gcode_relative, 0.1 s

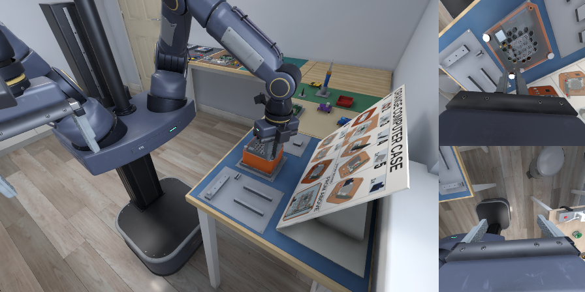R 363 -300 273, 0 0 -100, 0 -100 0, 110. L 545 129 84, 0 0 -100, 53 85 0, 16. Base. Camera 716 -312 484, -50 60 -62, 78 62 -4

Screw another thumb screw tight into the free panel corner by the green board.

T2 G91 G1 X-0.6 Y0.2 Z0.6 A0.0 B0.1 C11.2 S7.6
